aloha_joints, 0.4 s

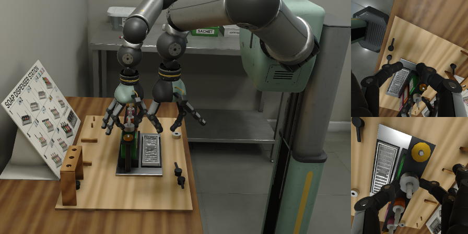R joints 99 -2 -106 81 -75 11 150, 509 72 165, 0 0 -100, 92 40 0, 29, tips 0 -24 145, 23 78 145, 0 22 147, -23 78 145. L joints 133 51 -128 135 -70 16 7, 396 252 251, 0 0 -100, 94 33 0, 21, tips 0 20 145, 23 -102 129, 0 -19 147, -23 -103 129. Torso joints 838. Base. Camera 453 1257 764, -7 -90 -43, -100 5 6
[2.326, 0.891, -2.232, 2.349, -1.229, 0.286, 0.117, 0.17, 0.000, 0.020, 0.145, 0.023, -0.102, 0.129, 0.000, -0.019, 0.147, -0.023, -0.103, 0.129, 1.730, -0.038, -1.846, 1.410, -1.317, 0.199, 2.610, 0.23, 0.000, -0.024, 0.145, 0.023, 0.078, 0.145, 0.000, 0.022, 0.147, -0.023, 0.078, 0.145, 0.838, 0.000, 0.000, 0.000]

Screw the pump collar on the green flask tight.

[2.324, 0.891, -2.233, 2.348, -1.228, 0.284, 0.117, 0.17, 0.000, 0.020, 0.145, 0.023, -0.103, 0.129, 0.000, -0.019, 0.147, -0.023, -0.103, 0.129, 1.812, -0.058, -1.960, 1.440, -1.195, 0.289, 2.230, 0.24, 0.000, -0.025, 0.145, 0.023, 0.078, 0.145, 0.000, 0.024, 0.146, -0.023, 0.079, 0.144, 0.838, 0.000, 0.000, 0.000]
